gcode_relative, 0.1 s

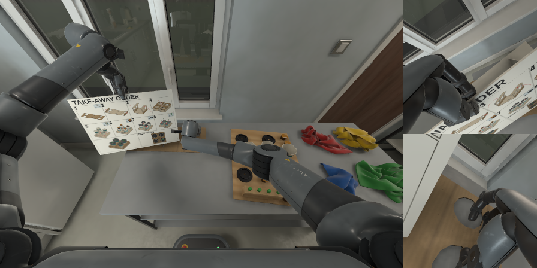R 660 50 12, -1 0 -100, 98 -18 -1, 28, tips 18 16 107, 27 77 109, 6 44 75, -13 40 67. L 644 344 318, -34 -6 -94, -92 -20 34, 0, tips 17 -38 123, 24 -53 125, 6 -52 124, -13 -52 121. Base. Head 0 49. Camera 129 1 653, 66 0 -75, 0 -100 0

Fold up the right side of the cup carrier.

T1 G91 G1 X-0.1 Y0.2 Z-3.1 A0.0 B0.0 C0.0 S28.0
